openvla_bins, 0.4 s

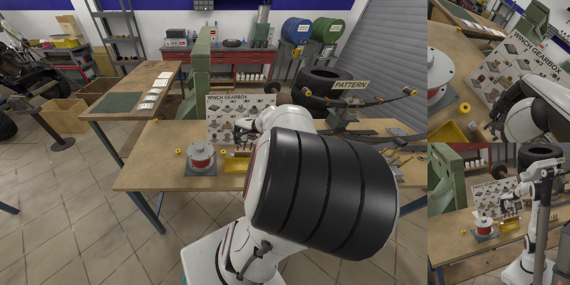R 138 0 793, -3 66 75, -31 -72 62, 1, tips 22 54 176, 34 77 178, 9 75 177, -14 58 83, -30 58 75. Base. Camera 650, 0 -73 -69

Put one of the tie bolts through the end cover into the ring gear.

126 99 101 128 129 129 0 128 128 128 128 128 128 128 128 128 128 129 127 128 128 127 128 128 128
